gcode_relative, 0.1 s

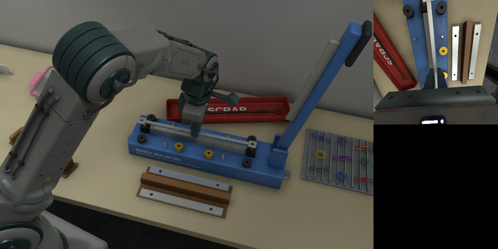R 519 -175 118, 0 0 -100, -98 -21 1, 7. Base. Camera -138 -466 951, 60 29 -75, 45 -89 2

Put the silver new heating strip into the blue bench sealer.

G91 G1 X2.2 Y0.0 Z-1.0 A0.0 B0.0 C0.0 S4.3
